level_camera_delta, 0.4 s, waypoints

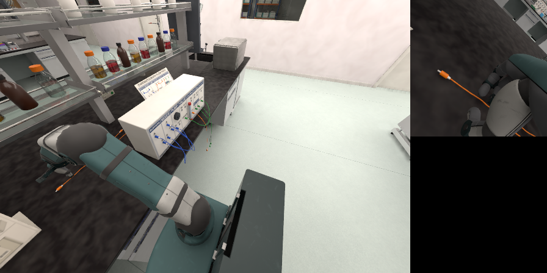R -686 621 340, -4 100 -3, -92 -3 39, 12, tips 17 28 107, 17 66 108, 6 43 74. Base. Head -66 46. Camera 1559, 0 72 70, 100 0 0

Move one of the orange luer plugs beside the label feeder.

R391605500505487495501t500499500i500500500m500500500 B500500500 E501500
